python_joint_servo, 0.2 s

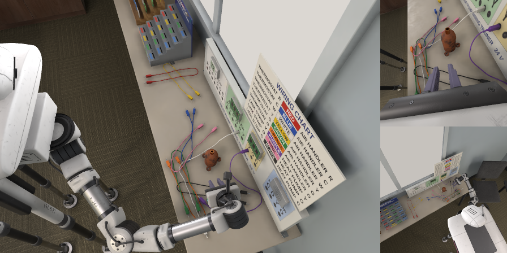R joints 64 71 -65 79 -68 104 -78, 743 -134 890, -10 70 -70, 99 14 0, 22. Torso joints 570. Base. Camera 609 -462 1850, 6 52 -85, 99 -12 0
arm.servo_j([1.123, 1.233, -1.140, 1.380, -1.184, 1.820, -1.353])
arm.gripper.move(0.022)
torso.move(0.570)
base.move(0.000, 0.000, 0.000)

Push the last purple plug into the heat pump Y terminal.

arm.servo_j([1.120, 1.320, -1.243, 1.308, -1.092, 1.879, -1.540])
torso.move(0.569)
